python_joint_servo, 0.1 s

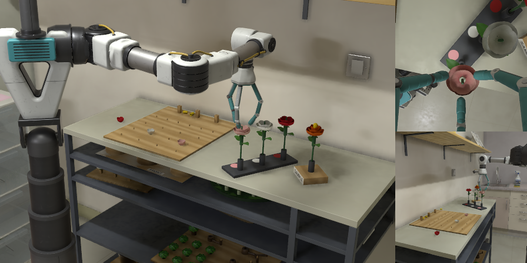R joints 94 145 -88 100 -92 94 -74, -2 -683 196, 0 0 -100, -88 -48 0, 47, tips 0 -29 200, 26 15 200, -26 15 199. Torso joints 444. Base. Camera -1778 -198 927, 91 -17 -39, -18 -98 1
arm.servo_j([1.636, 2.534, -1.540, 1.748, -1.614, 1.637, -1.288])
arm.gripper.move(0.047)
arm.move_thumb(0.000, -0.029, 0.200)
arm.move_index(0.026, 0.015, 0.200)
arm.move_middle(-0.026, 0.015, 0.199)
torso.move(0.444)
base.move(0.000, 0.000, 0.000)

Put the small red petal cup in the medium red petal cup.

arm.servo_j([1.632, 2.505, -1.533, 1.815, -1.604, 1.645, -1.193])
arm.gripper.move(0.044)
arm.move_thumb(0.000, -0.028, 0.200)
arm.move_index(0.025, 0.015, 0.200)
arm.move_middle(-0.025, 0.015, 0.199)
